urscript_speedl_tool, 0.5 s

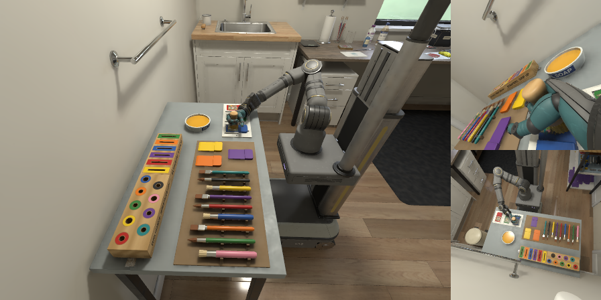R 46 526 760, 2 8 -100, -99 14 -1, 6, tips 13 5 105, 15 27 67, 4 21 61. Base. Camera 577, 1 66 75, 100 -1 0

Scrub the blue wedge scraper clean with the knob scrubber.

speedl(in_tool([0.006, 0.001, 0.083, 0.00, 0.00, 0.00]), a=5)
rq_move(235)
set_thumb([0.000, 0.000, 0.000])
set_index([0.000, 0.000, 0.000])
set_middle([0.000, 0.000, 0.000])
set_base([0.000, 0.000, 0.000])
